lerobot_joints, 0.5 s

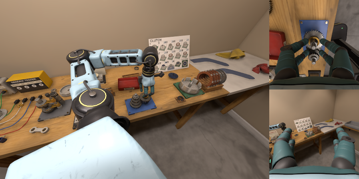R joints 17 58 58 119 -59 86 -92, 335 -338 1349, 67 74 -7, 73 -68 -9, 112, tips 19 -66 131, 19 66 131, -19 66 131, -19 -66 131. L joints 81 94 -73 132 -85 95 -67, 336 346 999, 0 0 -100, -26 -97 0, 28, tips 19 23 131, 19 -22 131, -19 -22 131, -19 22 131. Torso joints 693. Base. Head 59 46. Camera 93 69 1395, 36 60 -72, 86 -51 0
{"right_j1.pos": 17.3, "right_j2.pos": 57.9, "right_j3.pos": 57.7, "right_j4.pos": 119.5, "right_j5.pos": -59.1, "right_j6.pos": 85.9, "right_j7.pos": -91.7, "right_grip.pos": 100, "right_thumb_x.pos": 18.6, "right_thumb_y.pos": -65.9, "right_thumb_z.pos": 131.2, "right_index_x.pos": 18.6, "right_index_y.pos": 65.7, "right_index_z.pos": 131.2, "right_middle_x.pos": -18.6, "right_middle_y.pos": 65.7, "right_middle_z.pos": 131.2, "right_ring_x.pos": -18.6, "right_ring_y.pos": -65.7, "right_ring_z.pos": 131.2, "left_j1.pos": 81.2, "left_j2.pos": 94.0, "left_j3.pos": -73.3, "left_j4.pos": 132.0, "left_j5.pos": -84.5, "left_j6.pos": 95.4, "left_j7.pos": -66.8, "left_grip.pos": 25, "left_thumb_x.pos": 18.7, "left_thumb_y.pos": 22.6, "left_thumb_z.pos": 131.0, "left_index_x.pos": 18.6, "left_index_y.pos": -22.0, "left_index_z.pos": 130.9, "left_middle_x.pos": -18.6, "left_middle_y.pos": -21.7, "left_middle_z.pos": 130.9, "left_ring_x.pos": -18.6, "left_ring_y.pos": 21.9, "left_ring_z.pos": 130.9, "t1.pos": 693.2, "forward.pos": 0.0, "left.pos": 0.0, "turn_left.pos": 0.0, "pan.pos": 59.1, "tilt.pos": 45.8}

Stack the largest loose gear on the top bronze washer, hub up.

{"right_j1.pos": 17.3, "right_j2.pos": 57.9, "right_j3.pos": 57.7, "right_j4.pos": 119.5, "right_j5.pos": -59.1, "right_j6.pos": 85.9, "right_j7.pos": -91.7, "right_grip.pos": 100, "right_thumb_x.pos": 18.6, "right_thumb_y.pos": -65.8, "right_thumb_z.pos": 131.2, "right_index_x.pos": 18.6, "right_index_y.pos": 65.7, "right_index_z.pos": 131.2, "right_middle_x.pos": -18.6, "right_middle_y.pos": 65.7, "right_middle_z.pos": 131.2, "right_ring_x.pos": -18.6, "right_ring_y.pos": -65.7, "right_ring_z.pos": 131.2, "left_j1.pos": 84.6, "left_j2.pos": 94.3, "left_j3.pos": -67.6, "left_j4.pos": 130.2, "left_j5.pos": -88.8, "left_j6.pos": 98.7, "left_j7.pos": -65.4, "left_grip.pos": 26, "left_thumb_x.pos": 18.6, "left_thumb_y.pos": 23.1, "left_thumb_z.pos": 130.9, "left_index_x.pos": 18.6, "left_index_y.pos": -22.5, "left_index_z.pos": 131.1, "left_middle_x.pos": -18.6, "left_middle_y.pos": -22.5, "left_middle_z.pos": 131.0, "left_ring_x.pos": -18.6, "left_ring_y.pos": 23.3, "left_ring_z.pos": 130.8, "t1.pos": 693.2, "forward.pos": 0.0, "left.pos": 0.0, "turn_left.pos": 0.0, "pan.pos": 59.0, "tilt.pos": 45.8}
